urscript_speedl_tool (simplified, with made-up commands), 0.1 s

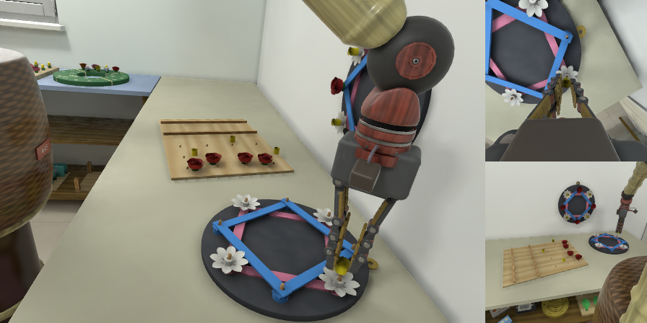R 181 297 341, 0 100 0, 87 0 -49, 17. Base. Camera 1161, 4 42 90, 100 -10 0

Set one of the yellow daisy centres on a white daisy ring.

speedl(in_tool([0.009, 0.007, 0.032, 0.00, 0.00, 0.00]), a=5)
rq_move(229)
set_base([0.000, 0.000, 0.00])
